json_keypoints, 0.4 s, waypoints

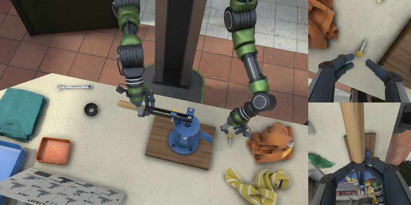R 552 -39 266, 4 32 -94, -100 6 -2, 16, tips 0 -17 145, 12 16 146, -12 16 146. L 486 320 51, 6 0 -100, 36 -93 2, 26, tips 0 23 145, 12 -20 147, -12 -20 147. Camera 1038 64 1277, -45 -8 -89, -18 98 1
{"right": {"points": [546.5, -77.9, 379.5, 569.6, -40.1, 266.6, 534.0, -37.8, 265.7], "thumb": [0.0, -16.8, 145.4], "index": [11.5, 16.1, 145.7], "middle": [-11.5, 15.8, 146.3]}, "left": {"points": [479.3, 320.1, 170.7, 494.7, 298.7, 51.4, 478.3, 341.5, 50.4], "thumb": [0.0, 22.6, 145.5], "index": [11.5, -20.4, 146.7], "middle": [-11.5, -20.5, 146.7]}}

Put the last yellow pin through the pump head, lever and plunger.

{"right": {"points": [546.4, -77.9, 380.5, 562.4, -39.8, 267.4, 541.2, -38.5, 266.8], "thumb": [0.0, 9.0, 133.1], "index": [11.5, -5.4, 135.2], "middle": [-11.5, -5.3, 137.3]}, "left": {"points": [480.5, 320.1, 136.2, 497.0, 299.4, 16.9, 477.6, 341.2, 15.8], "thumb": [0.0, 22.3, 145.4], "index": [11.5, -20.7, 146.8], "middle": [-11.5, -20.4, 146.4]}}
